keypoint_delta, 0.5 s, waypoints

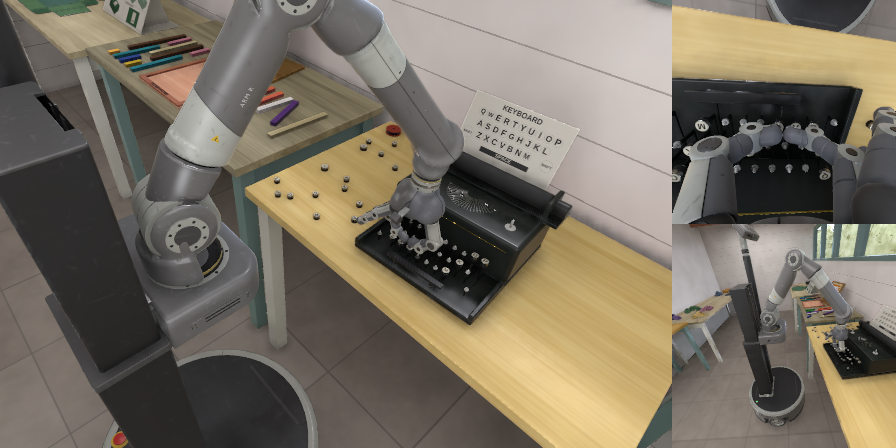R 201 720 741, -4 100 4, -72 -6 69, 0, tips 0 -14 158, 30 117 163, 0 10 160, -30 116 165. Base. Camera 784, 3 67 74, 100 -5 0

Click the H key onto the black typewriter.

R392491594531501485476497525t500484501i500507494m500518501r500510491 B500500500
